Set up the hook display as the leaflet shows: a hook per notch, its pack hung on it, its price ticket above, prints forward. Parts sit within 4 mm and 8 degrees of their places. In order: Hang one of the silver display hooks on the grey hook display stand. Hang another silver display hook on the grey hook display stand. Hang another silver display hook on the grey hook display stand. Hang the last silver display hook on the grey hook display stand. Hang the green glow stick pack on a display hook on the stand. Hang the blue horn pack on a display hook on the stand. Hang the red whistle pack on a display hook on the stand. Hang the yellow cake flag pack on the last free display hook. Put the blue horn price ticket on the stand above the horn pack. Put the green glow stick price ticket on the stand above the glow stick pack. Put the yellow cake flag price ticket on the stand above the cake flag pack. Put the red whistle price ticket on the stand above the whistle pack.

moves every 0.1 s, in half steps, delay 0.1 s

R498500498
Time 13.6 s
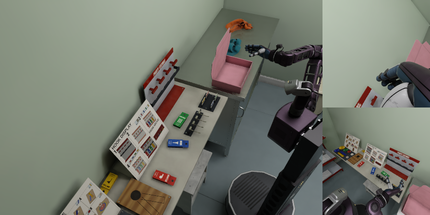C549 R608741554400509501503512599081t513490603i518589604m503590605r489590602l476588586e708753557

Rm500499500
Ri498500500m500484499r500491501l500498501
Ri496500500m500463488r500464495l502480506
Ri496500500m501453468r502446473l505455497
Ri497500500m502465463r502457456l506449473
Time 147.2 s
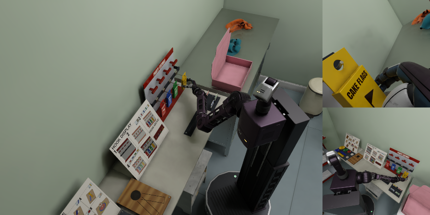C549 R521857617414524544546499589050t513509604i520572605m505572605r491536547l481536542e549847509

R478502510
R479500508
R487500505
Rt499516498m500493500
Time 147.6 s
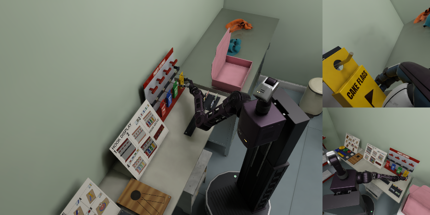C549 R516857619414524544545499589050t513509604i520572605m505572605r491536547l481536542e547846511

hold
hold
hold
R500502498498502500500
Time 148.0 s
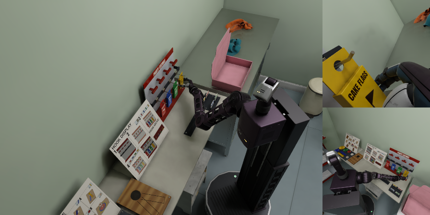C549 R516858619414524544546499589050t511509604i520572605m505572606r491536547l481536542e547846512

R500506498496502499500t502512499i499494500m500493499
R500506500496502499500t501504500i500498500m500498500
R502502500t500499500i500501500m500501500
R502500498t499497500i500503500m500504500
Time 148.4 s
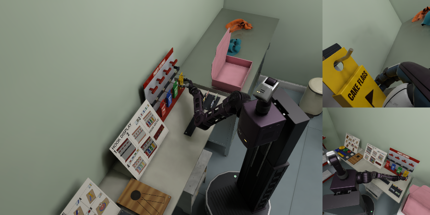C549 R516859619414525545547501588052t512508604i520572605m506572606r491536547l481536542e545845512

Rt499496500i500505500m500505500
Rt500491500i500508500m500508500r500500501l500499503
Rt501493500i500505500m500504499r500498505l501497504
Rt502496500i500502500r500499504l501498505
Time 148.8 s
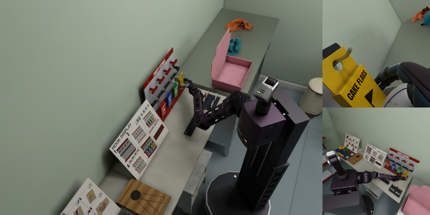C549 R516859619414526545547501588066t511501605i520579605m506579606r491536548l481535544e545845512

R504496497t501500500l500500502
R518492490502498502500r501499503l500500501
R535486481506496501500l500500501
R548486474r500499503e522518477
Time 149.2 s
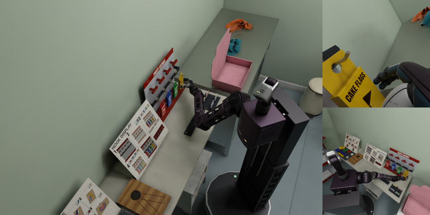C549 R518858618414525545546500589068t512499605i520580605m506580605r492534553l482533547e546845511

R555490469502500502500l500500501e517516474
R559494468l500500501e521518473
R559494468r500500501l500500501e526518477
R548494474
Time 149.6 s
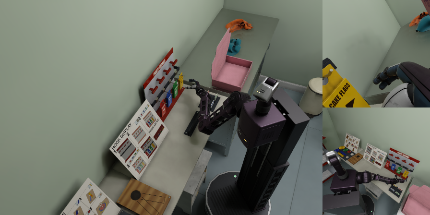C549 R530856612414524545546499589068t512499605i520580605m506580605r491533555l482533549e551849506

R533496481l501500501
R517498491
hold
hold
